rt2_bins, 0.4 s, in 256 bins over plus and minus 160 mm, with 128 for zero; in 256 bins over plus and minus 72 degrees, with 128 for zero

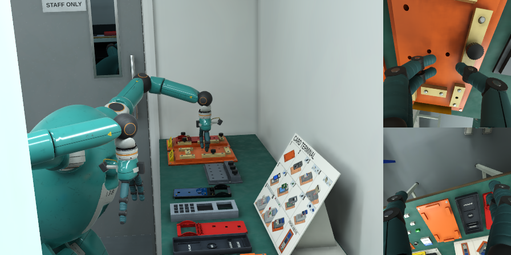R 325 -367 171, 0 1 -100, 0 100 1, 126, tips 0 -75 146, 12 74 147, -12 74 147. L 400 575 59, -1 5 -100, 34 -94 -5, 30, tips 0 22 145, 12 -25 147, -12 -25 146. Base. Camera 725 -1564 720, -17 95 -25, 98 17 -4

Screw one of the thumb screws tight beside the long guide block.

0 128 128 128 128 128 128 0 128 128 128 128 128 128 128 128 128 153 128 126 128 128 128 187 128 132 129 128 128 128 128 128 128 128 128 128
